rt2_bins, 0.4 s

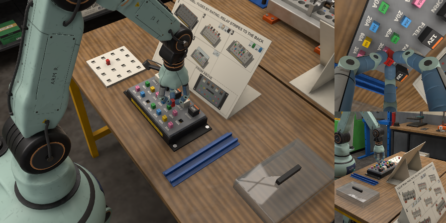R 390 -50 109, 1 1 -100, 98 -20 1, 11, tips 0 -13 146, 11 7 146, -13 7 146. Base. Camera -138 -516 861, 48 45 -76, 68 -73 0

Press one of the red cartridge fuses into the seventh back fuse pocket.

0 121 96 109 128 128 128 255 128 128 128 128 128 128 128 128 128 128 128 128
